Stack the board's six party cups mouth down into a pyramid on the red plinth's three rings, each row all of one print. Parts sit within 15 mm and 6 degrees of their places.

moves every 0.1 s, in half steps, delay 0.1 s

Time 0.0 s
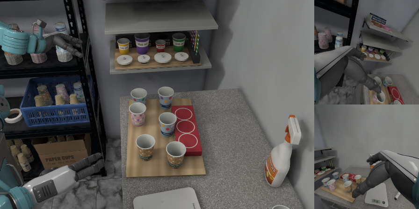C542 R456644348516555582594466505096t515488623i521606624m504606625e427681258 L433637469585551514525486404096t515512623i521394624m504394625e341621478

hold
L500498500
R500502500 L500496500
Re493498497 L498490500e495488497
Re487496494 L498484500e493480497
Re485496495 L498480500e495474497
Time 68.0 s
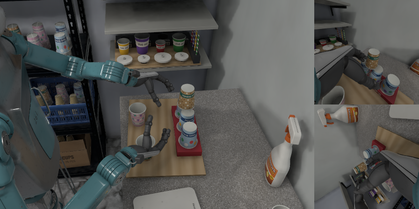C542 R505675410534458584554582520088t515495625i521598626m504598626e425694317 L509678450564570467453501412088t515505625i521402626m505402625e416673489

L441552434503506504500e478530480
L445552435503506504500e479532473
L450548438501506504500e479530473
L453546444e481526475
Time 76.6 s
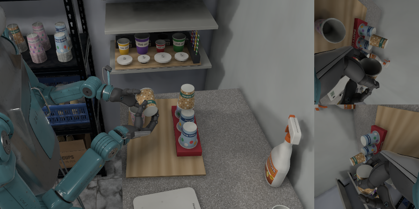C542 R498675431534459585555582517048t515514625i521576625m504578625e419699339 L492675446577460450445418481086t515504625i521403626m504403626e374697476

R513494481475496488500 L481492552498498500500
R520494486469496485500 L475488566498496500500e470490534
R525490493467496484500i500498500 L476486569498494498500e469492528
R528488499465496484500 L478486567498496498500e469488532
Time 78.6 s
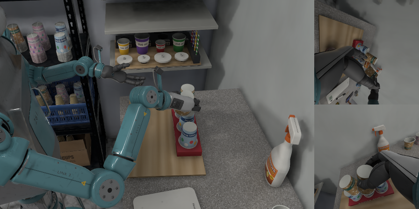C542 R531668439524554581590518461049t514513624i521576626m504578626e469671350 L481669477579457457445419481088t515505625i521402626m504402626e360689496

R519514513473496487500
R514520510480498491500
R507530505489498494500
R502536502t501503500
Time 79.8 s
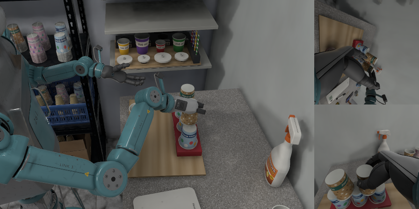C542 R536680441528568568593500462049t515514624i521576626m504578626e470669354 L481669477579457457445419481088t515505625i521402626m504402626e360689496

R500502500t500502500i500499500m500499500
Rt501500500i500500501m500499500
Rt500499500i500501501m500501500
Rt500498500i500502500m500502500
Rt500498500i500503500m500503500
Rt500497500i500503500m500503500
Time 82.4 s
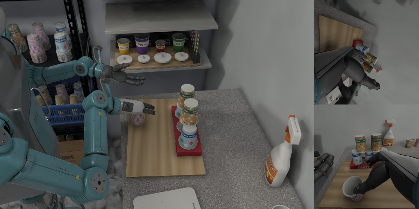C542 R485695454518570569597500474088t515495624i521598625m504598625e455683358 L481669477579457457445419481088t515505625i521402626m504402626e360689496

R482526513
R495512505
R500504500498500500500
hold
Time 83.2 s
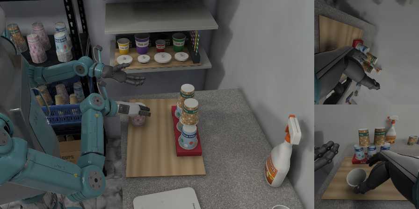C542 R482701458518571568597500475084t515497624i521596625m504596625e452685360 L481669477579457457445419481088t515505625i521402626m504402626e360689496

R508544533t500500499i500499500m500499500
R505538526t500503500i500498500m500498500
R503524516t500505501i500496500m500497500
R503512506t500499500i500501500m500499500
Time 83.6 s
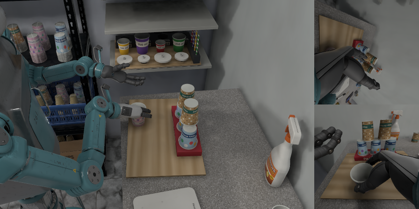C542 R483710464518571568597500475078t515500625i521593626m504594625e450685365 L481669477579457457445419481088t515505625i521402626m504402626e360689496

Rm500501500
Rt500497499
Rm500501500
R500500500t500501500i500499500m500497500
Rt500507500i500493500m500491500
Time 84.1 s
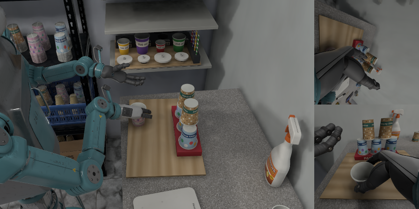C542 R484710464518571568597500475080t515500625i521594626m504594626e449685365 L481669477579457457445419481088t515505625i521402626m504402626e360689496

R500502502t500511500i500490500m500489500
Rt500510500i500490500m500495500
Rt500504500i500497500m500496500
R500494500t500499500i500502500m500499500
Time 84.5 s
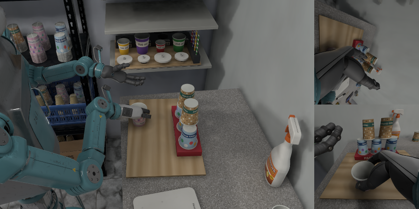C542 R484711465518571568597500475061t515509625i521585626m504585626e449685365 L481669477579457457445419481088t515505625i521402626m504402626e360689496

R500488498502500500500t500503500i500499500m500498500
R500474498507502505500t500507500i500496500m500498500
R502466498514502510500m500497499
R503462493523504514500t500507499i500495499m500496499e507504480
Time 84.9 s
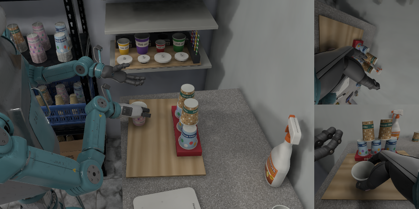C542 R484707464517569571597503474059t515510625i521584626m504583626e450685365 L481669477579457457445419481088t515505625i521402626m504402626e360689496

R506464487532506517500e503508471
R509466480534508518500t501508500i500495500m500496500e497512464
R508468476534508518500m500496500
R509470474534506518500t500506500i500497500m500497500
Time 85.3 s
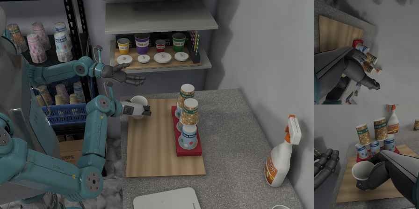C542 R485700462513556582594518473057t515511624i521583625m504582625e450686360 L481669477579457457445419481088t515505625i521402626m504402626e360689496

R513470471534506520500t500504500i500498500
R512470467534508520500t500503500m500498500
R512472467534508518500t500502500i500499500e490510457
R514474465534506518500
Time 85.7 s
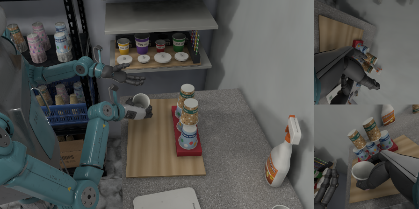C542 R487691456511533594588541475056t515511625i521583626m504582625e447690349 L481669477579457457445419481088t515505625i521402626m504402626e360689496

R514476465534506520500
R514476465534508520500
R514478465534508518500
R514478465534508518500t500503500 L503502493
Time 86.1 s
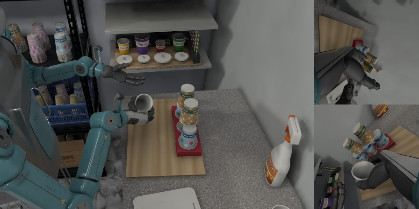C542 R490685449513510599580558483057t515511625i521583626m504582626e443692341 L481669477579457457445419481088t515505625i521402626m504402626e360689496

R514480465534506518500e462516479 L507506482
R512482465534506518500e453518486 L510510468
R510482468534508520500e448518495 L514514455
R511484472534508520500e455514496 L519516446
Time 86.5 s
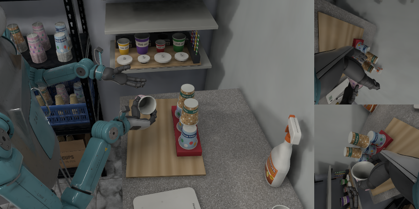C542 R493681442517491598572570494057t515511625i521583626m504582626e437695337 L482670474579457457445419481088t515505625i521402626m504402626e362691492

R511486474534508518500e464510494 L520518441
R510488476534508518500t500504500i500498500e468508494 L520516443
R506488479532506519500e471508497 L518516452500500502500
R505492485527506515500e478506500 L512510467
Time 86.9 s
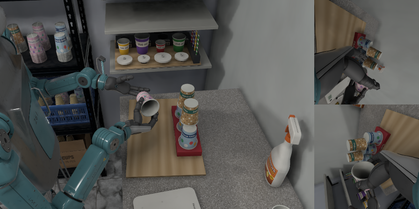C542 R496676435526468591559580511056t515511625i521583626m504582626e427697336 L487674461579457457445419481088t515505625i521402626m504402626e367697478

R504494489518504511500e484504501 L506506479
R503496493509502506500
L500502498
L500502500
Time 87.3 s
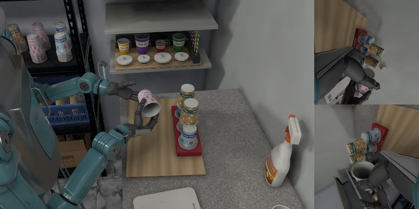C542 R497675433531460586554582519056t515511625i521583626m504582626e425698336 L488675457579457457446418480088t515505625i521402626m504402626e368698475

hold
hold
hold
L504498487t500495500i500505500m500504500
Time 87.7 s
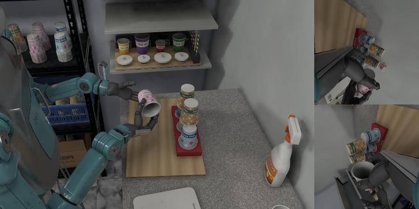C542 R497675433531460586554582519056t515511625i521583626m504582626e425698336 L488675457580457457446418480088t515505625i521402626m504402626e368698475

Rt500503500i500499500 L511498474t500489500i500511500m500510500
L517498462500502500500t500489500i500511500m500511500
L519498458t500490500i500511500m500511500
L516498467500502500500t500490500i500511500m500512500
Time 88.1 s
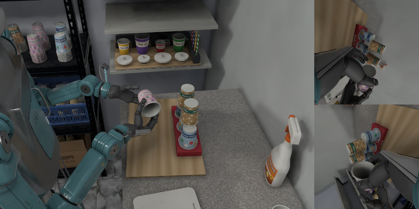C542 R497675433531460586554582519056t515511625i521583626m504582626e425698336 L491675450579457456445418481064t515493625i521414626m504414626e372699469

Ri500498500 L512498475t500500499i500500499m500500499
L505500485t500495499i500502499m500502499
L503500493t500498500i500503500m500503500
L502500498t500495500m500505500
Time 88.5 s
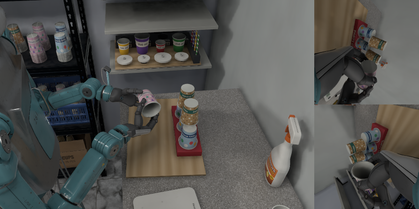C542 R497675433531460586554582519056t515511625i521583626m504582626e425698336 L493674446579457456445418481055t515488624i521418625m504418625e374699466

Lt500498500i500502500m500501500
Lt500494500i500503500m500501500
Lt500492499i500504499m500502499
Ri500499500 Li500504500
R500500502t500501500m500499500 L498500502t500492499i500505499m500504499
R498500502t500499500i500501500m500501500 Li500505500
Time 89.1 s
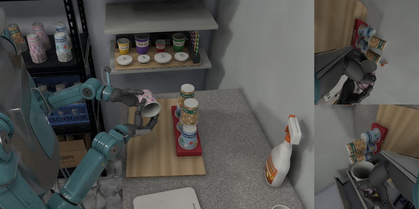C542 R497675433531460586554582519056t515511625i521583626m504582626e425698336 L493674446579457456445418481047t515484624i521423625m504420625e374699466

R498500502t500498500i500502500m500502500
Rt500498500i500503500m500503500 Li500504500
Rt500497500i500503500m500504500
Rt500492500i500508500m500509500 Lt501495500i500503500m500503500
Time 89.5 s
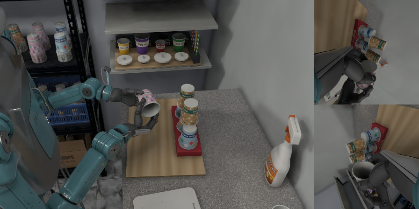C542 R497675433531460586554582519061t515509625i521585626m504584626e424698336 L493674446579457456445418481046t515484624i521424625m504421625e374699466

R503500493t500487500i500512500m500513500 L499500504i500502500m500502500
R506500487i500510500m500511500 L498500509502502500500t500496500
R508500476e499498482 L495500515509502502500t500497500i500501500m500501500
R512500465i500502500e492498479 L495498519517502503500t500498500e503494536
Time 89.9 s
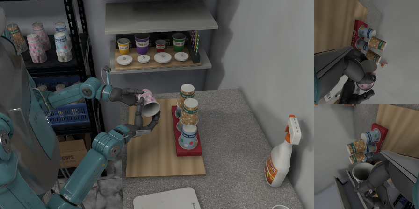C542 R497675432531460586554582519084t515497625i521596626m504596626e425698335 L493674447579458455445418481047t515484624i521424626m504421625e374699467

R516500454e489498476 L502490520525502505500t500499500i499500500e516490542
R519500448e495494464 L511482518534504508500m500501500
R519500448 L521476516538504509500
R518500452 L531472513538504507500t500498500i500501500
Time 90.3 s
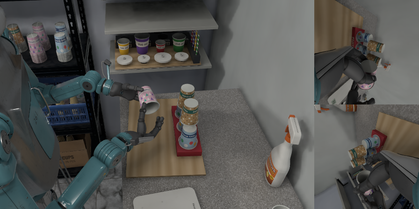C542 R500675423531460586554582519088t515495625i521598626m504598626e424697329 L493673451579469447448421468048t515485625i521423626m504421625e377697476

R514500463 L536466510538504507500t500496500m500502500
R509500474 L542462509538504509500i500502499
R505500485 L546460506538504509500t500495499i500503499
L549460503536504508500
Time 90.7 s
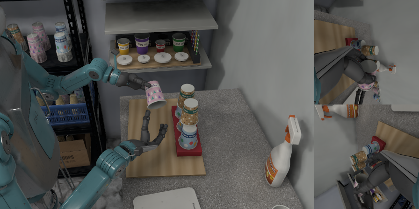C542 R503675415531460586554582519088t515495625i521598626m504598626e425695321 L501667453579491439451430448048t515485625i521423626m504421626e390692483

L551460501536504508500t500496499i500502500m500502499
L553458502538504507500m500503499
L555458500538504509500t500495500i500503500e580438514
L555460498538504509500t500494500e575434511
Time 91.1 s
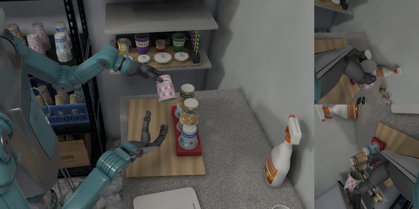C542 R503675414531460586554582519088t515495625i521598626m504598626e426694320 L511659453577512437453443432048t515485624i521423625m504421625e407682486

L555462498538504507500e567434502
L552466497538504507500e562428507
L550470495536504508500t500495500m500502500e557422510
L546476498536502508500t499496500i500502500e549428501
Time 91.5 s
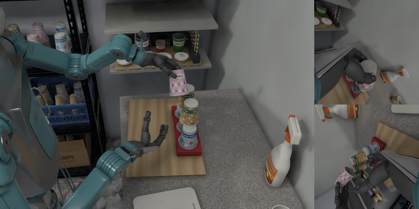C542 R503675414531460586554582519088t515495625i521598626m504598626e426695320 L524652453573537442454464419047t515484624i521423625m504421625e425663489

L542482496538502507500t499497500
L536490495538504509500i500501500m500501500
L530498495538504509500t500498500
L524506496536504508500
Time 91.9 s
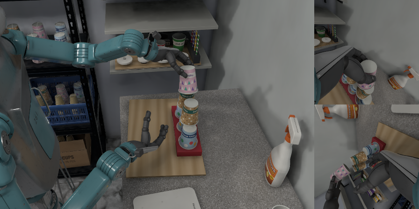C542 R503675414531460586554582519088t515495625i521598626m504598626e426695320 L532649453569554452454482413048t515485625i521423625m504421626e431654487

L512520498529504505500i501500500
L504530497521502504500
L500532498
L500526498504500501500i499501500
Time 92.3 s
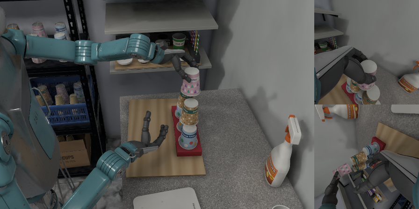C542 R503675414531460586554582519088t515495625i521598626m504598626e426695320 L535654452565567464452500412048t515485625i522423625m504421626e434651484

L500518500m500502500
L500512502t501497500i499502500
hold
hold
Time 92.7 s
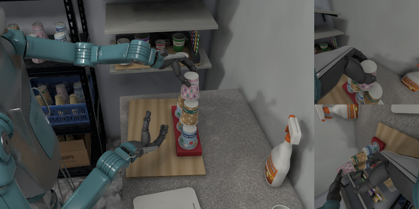C542 R503675414531460586554582519088t515495625i521598626m504598626e426695320 L535657452565567465452500412048t515485625i521423626m504421626e433653483

Lt500497499
Li500500499
Li500501500
L500502500t500499500m500501500
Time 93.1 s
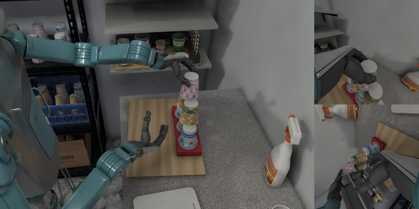C542 R503675414531460586554582519088t515495625i521598626m504598626e426695320 L535658453565567465452500412048t515485624i521423625m504421626e433653484

Lt500501501i500500501m500499500
L500502500t500502501i500499500m500498500
L500502500t500502500i500498500m500498500
Lt500502500i500497500m500497500
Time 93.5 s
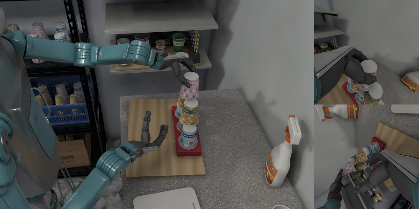C542 R503675414531460586554582519088t515495625i521598626m504598626e426695320 L535658453565567465452500412052t515487625i521422626m504419626e433653484

Lt500505500i500493500m500495500
L498494500t500510500i500488500m500490500
L494484503t500514499i500485499m500486499
L491472506t500512499i500487499m500488499
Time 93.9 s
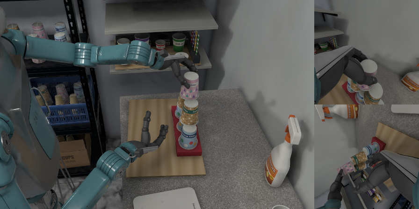C542 R503675414531460586554582519088t515495625i521598626m504598626e426695320 L535658453565567465452500412063t515492625i521415626m504414626e433653484

L485464509e499484516
L472464515i500497500e493488528
L459472522e484498535
L450480527
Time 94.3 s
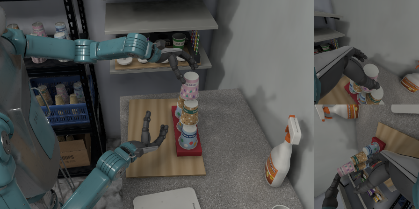C542 R504675414531460586554582519088t515495625i521598626m504598626e426695320 L531651455565567465452500412087t515504624i521402625m504402625e433650487

L445484531
L439488534
L437490534
L441494531
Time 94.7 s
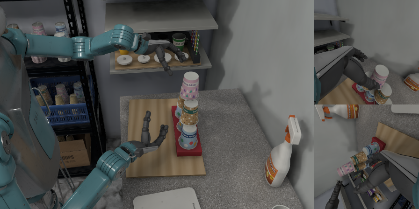C542 R503675414531460586554582519088t515495625i521598626m504598626e426695320 L519647461565567465452500412088t515505624i521402625m504402625e427653496

L447496530e465506541
L454500525
L463500521
L480500512
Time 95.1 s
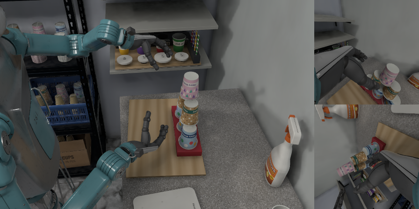C542 R503675414531460586554582519088t515495625i521598626m504598626e426695320 L507646468565567465452500412088t515505624i521402625m504402625e418655505

hold
hold
hold
hold
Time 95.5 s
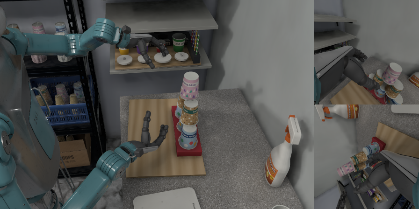C542 R504675414531460586554582519088t515495625i521598626m504598626e426695320 L505646469565567465452500412088t515505624i521402625m504402625e418655506

hold
hold
hold
hold
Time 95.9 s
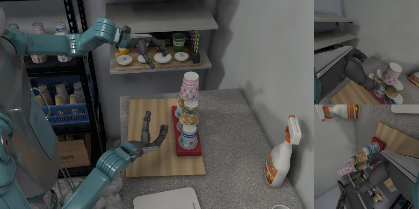C542 R503675414531460586554582519088t515495625i521598626m504598626e426695320 L505646469565567465452500412088t515505624i521402625m504402625e418655506

hold
hold
hold
hold
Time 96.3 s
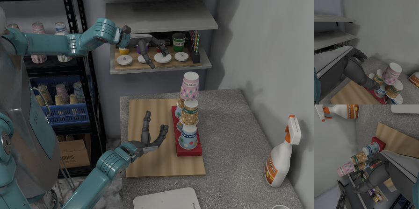C542 R503675414531460586554582519088t515495625i521598626m504598626e426695320 L505646469565567465452500412088t515505624i521402625m504402625e418655506

done
